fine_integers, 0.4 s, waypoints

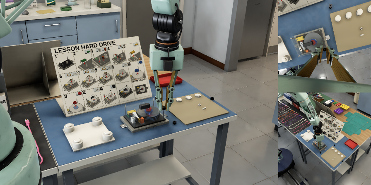R 787 99 81, 0 0 -100, 69 -73 0, 15. Base. Camera -110 -517 665, 69 57 -44, 64 -77 0
78686,9947,8052,29202,11582,26,1469,0,0,0

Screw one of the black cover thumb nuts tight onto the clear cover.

78658,9950,8058,29196,11583,13,2597,2,-4,-2
